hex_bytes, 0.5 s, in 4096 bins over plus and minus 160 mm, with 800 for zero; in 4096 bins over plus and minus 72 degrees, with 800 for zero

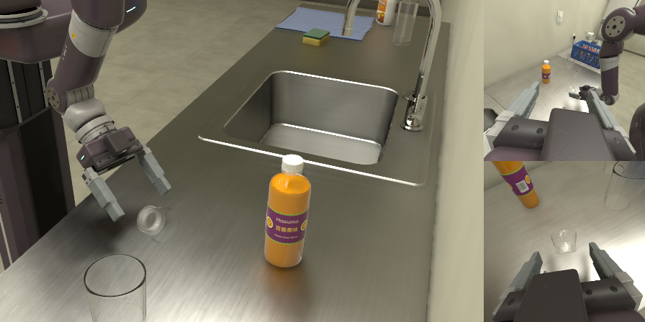R -151 524 741, 59 65 -49, -64 0 -77, 94. L -75 229 1032, 13 29 -95, -99 1 -13, 94. Camera 578, 2 51 86, 100 -4 0

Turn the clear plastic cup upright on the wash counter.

7A28059757E987D818000800800800800800800000
